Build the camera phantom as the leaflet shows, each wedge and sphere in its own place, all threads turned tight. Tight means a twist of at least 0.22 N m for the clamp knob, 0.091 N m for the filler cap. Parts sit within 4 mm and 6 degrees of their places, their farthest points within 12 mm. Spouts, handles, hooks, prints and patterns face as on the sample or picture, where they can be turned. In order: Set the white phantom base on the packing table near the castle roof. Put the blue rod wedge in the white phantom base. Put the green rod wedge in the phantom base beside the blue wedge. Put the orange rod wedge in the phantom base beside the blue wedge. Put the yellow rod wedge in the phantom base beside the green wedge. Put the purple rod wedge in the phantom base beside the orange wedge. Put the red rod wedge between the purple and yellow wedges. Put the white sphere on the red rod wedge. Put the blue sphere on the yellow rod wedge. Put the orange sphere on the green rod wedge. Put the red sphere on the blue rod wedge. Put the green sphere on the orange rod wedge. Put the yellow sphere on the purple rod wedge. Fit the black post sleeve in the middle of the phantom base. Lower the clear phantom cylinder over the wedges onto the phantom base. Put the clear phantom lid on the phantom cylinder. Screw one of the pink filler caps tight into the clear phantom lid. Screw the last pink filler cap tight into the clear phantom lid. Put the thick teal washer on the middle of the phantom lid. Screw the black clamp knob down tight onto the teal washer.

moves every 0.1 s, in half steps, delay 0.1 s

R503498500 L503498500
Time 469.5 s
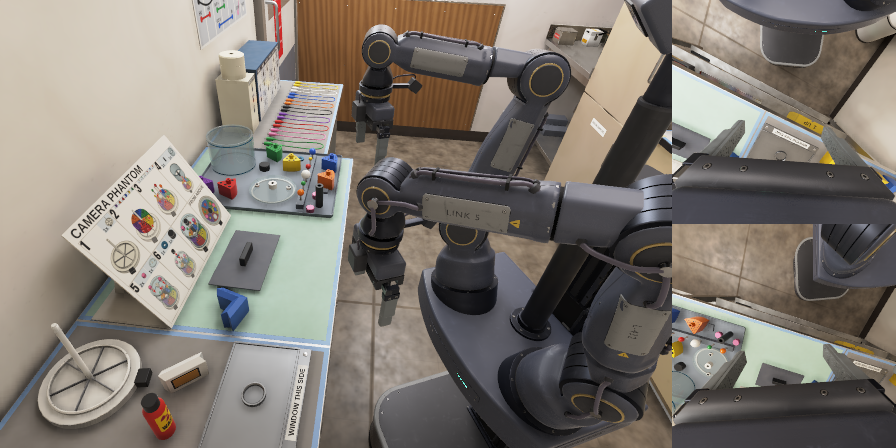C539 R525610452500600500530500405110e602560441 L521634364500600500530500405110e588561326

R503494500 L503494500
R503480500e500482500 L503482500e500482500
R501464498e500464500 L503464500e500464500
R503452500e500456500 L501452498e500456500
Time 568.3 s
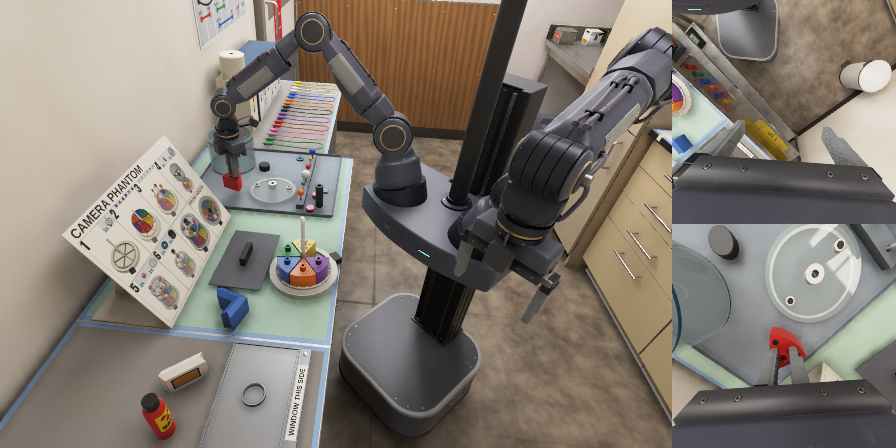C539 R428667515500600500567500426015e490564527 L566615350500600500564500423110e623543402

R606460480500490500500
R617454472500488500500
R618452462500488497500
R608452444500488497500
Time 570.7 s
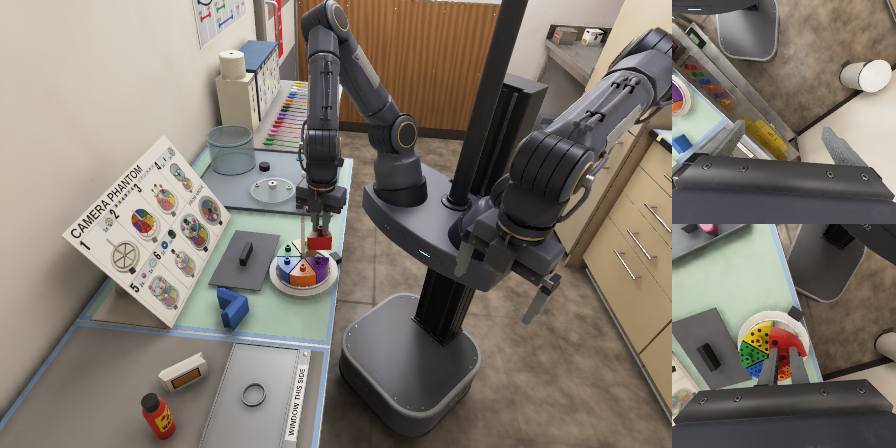C539 R497658435500600500594500465015e497555501 L566615350500600500564500423110e623543402

R502504501
hold
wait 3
R500498503
R499498504
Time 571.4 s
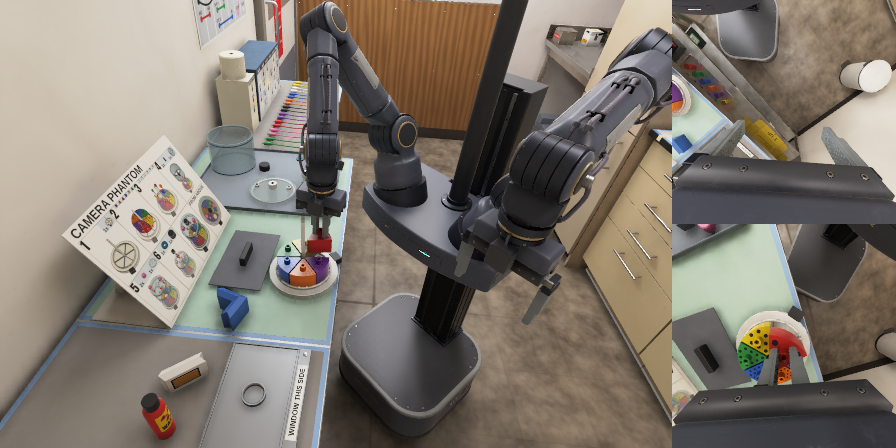C539 R497659435500600500594500465015e497555499 L566615350500600500564500423110e623543402

hold
hold
hold
R500502500500504500500
R498508499500506500500
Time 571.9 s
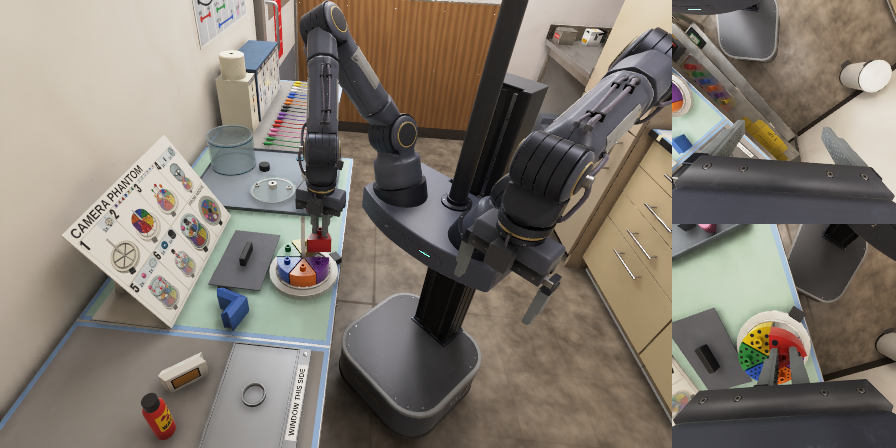C539 R497659436500600500594500465015e497555500 L566615350500600500564500423110e623543402

R496516499500506500500
R497526500500506500500
R500538500
R502544501
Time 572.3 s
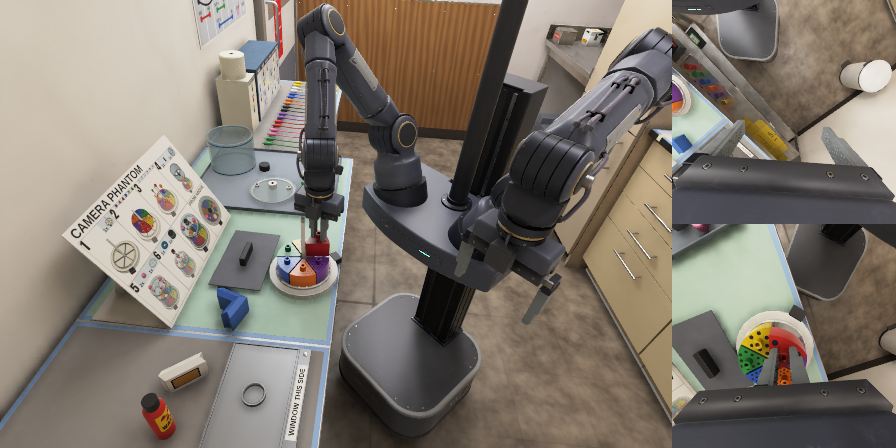C539 R496663435500600500592500461015e495557497 L566615350500600500564500423110e623543402

R502538501
R500526503e484516488
R502518504
R500514503
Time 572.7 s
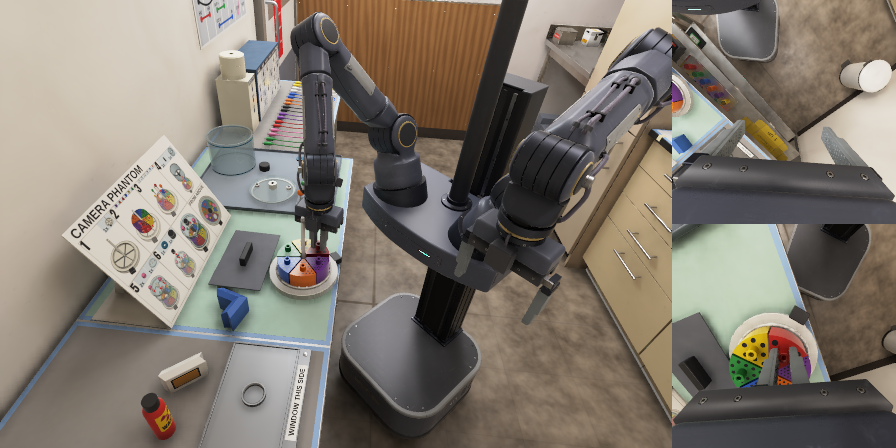C539 R496672435500600500592500460015e491560493 L566615350500600500564500423110e623543402

hold
hold
hold
R499504502500500500511
hold
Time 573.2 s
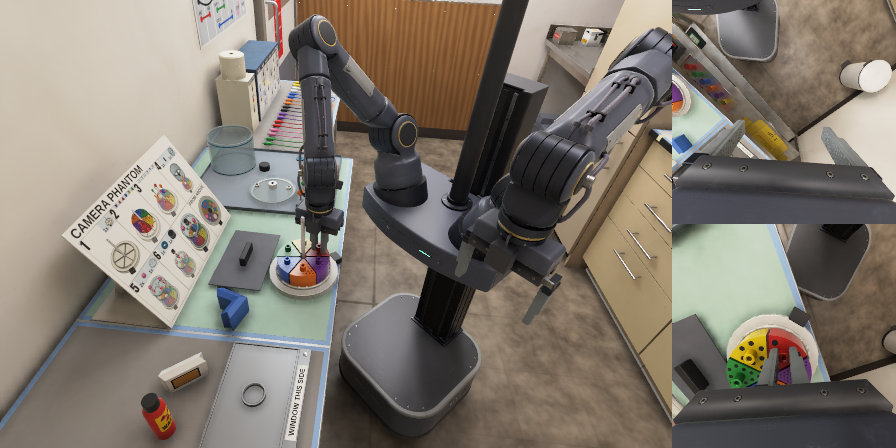C539 R497673435500600500592500460015e491561492 L566616350500600500564500423110e623543402

hold
hold
hold
hold
hold
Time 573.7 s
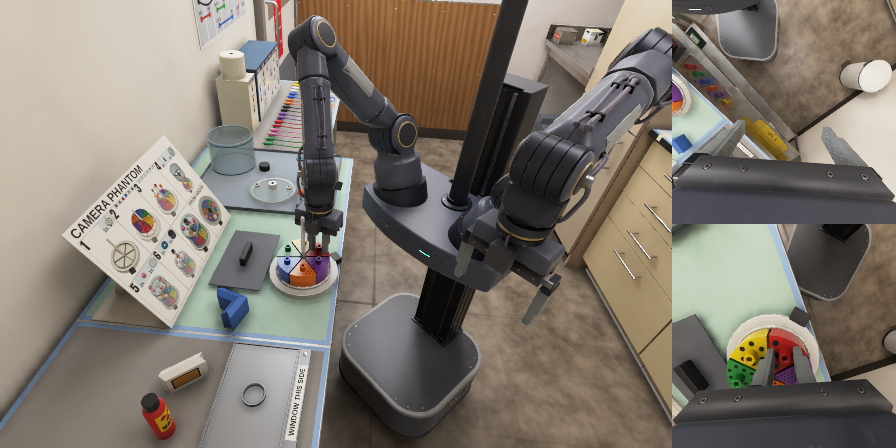C539 R496674435500600500592500460026e490561492 L566616350500600500564500423110e623543402

hold
R502490501
R502476501
R500454500499510502500
R500440503500522500524
